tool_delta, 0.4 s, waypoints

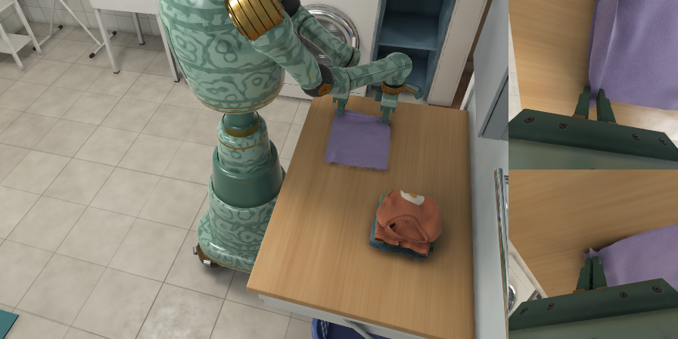R 380 965 1107, -1 100 1, -30 1 -95, 2. L 238 963 1150, 0 100 -4, -30 -3 -95, 13. Base. Camera 1790, -5 73 68, 100 6 0

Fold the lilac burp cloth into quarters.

R501518463499499508502 L499509461502502509494
